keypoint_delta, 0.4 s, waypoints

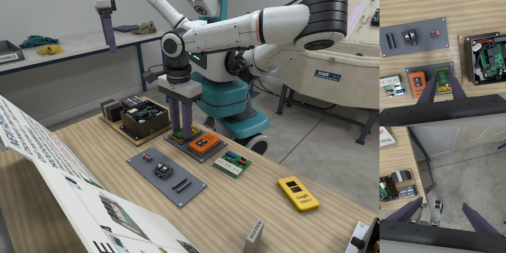R -320 216 928, 0 100 0, -40 0 92, 128. L -35 388 566, 0 100 0, -70 0 71, 37. Base. Camera 1319, -1 55 83, 100 2 0

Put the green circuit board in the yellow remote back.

R500500500 L500501499503500497496500504 B500500500
